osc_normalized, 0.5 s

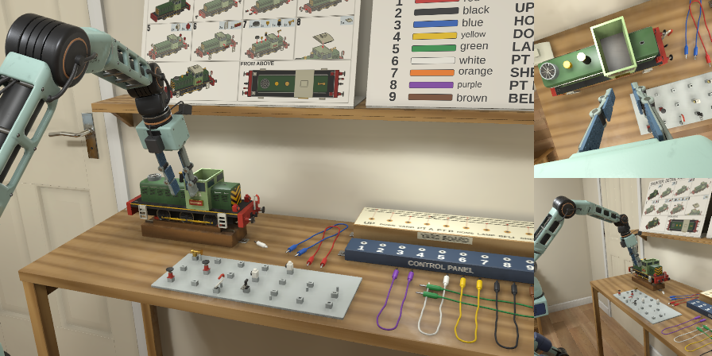R 674 9 972, 32 -3 -95, -3 -100 2, 40. Base. Camera -380 -660 1376, 88 37 -31, 38 -93 -5

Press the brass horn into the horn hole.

[-0.248, -0.257, -0.508, 0.024, -0.020, 0.027, 0.43, 0.000, 0.000, 0.000]
